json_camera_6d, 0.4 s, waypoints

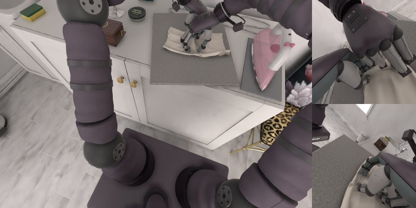R 163 -233 644, -4 46 89, -100 -9 0, 27, tips 15 21 139, 24 63 140, 6 63 140, -9 32 70, -23 31 62. L 170 -316 688, 4 46 89, -100 -7 7, 2, tips 17 -33 138, 23 -50 139, 7 -50 140, -9 -33 68, -23 -32 61. Camera 1357, 0 -46 -89
{"right": {"position": [0.163, -0.233, 0.644], "rotation": [-0.078, 0.885, -0.459, -0.996, -0.087, 0.001], "gripper": 0.027, "thumb": [0.015, 0.021, 0.139], "index": [0.024, 0.063, 0.140], "middle": [0.006, 0.063, 0.140], "ring": [-0.009, 0.032, 0.070], "little": [-0.023, 0.031, 0.062]}, "left": {"position": [0.170, -0.316, 0.688], "rotation": [-0.092, 0.888, -0.451, -0.995, -0.066, 0.073], "gripper": 0.002, "thumb": [0.017, -0.033, 0.138], "index": [0.023, -0.050, 0.139], "middle": [0.007, -0.050, 0.140], "ring": [-0.009, -0.033, 0.068], "little": [-0.023, -0.032, 0.061]}}

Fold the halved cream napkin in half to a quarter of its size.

{"right": {"position": [0.163, -0.231, 0.649], "rotation": [-0.078, 0.885, -0.459, -0.996, -0.088, 0.001], "gripper": 0.028, "thumb": [0.015, 0.020, 0.140], "index": [0.024, 0.063, 0.140], "middle": [0.006, 0.063, 0.140], "ring": [-0.009, 0.032, 0.070], "little": [-0.023, 0.031, 0.062]}, "left": {"position": [0.168, -0.312, 0.695], "rotation": [-0.094, 0.885, -0.456, -0.995, -0.070, 0.069], "gripper": 0.009, "thumb": [0.015, -0.028, 0.139], "index": [0.024, -0.053, 0.140], "middle": [0.007, -0.051, 0.141], "ring": [-0.009, -0.033, 0.068], "little": [-0.023, -0.032, 0.060]}}
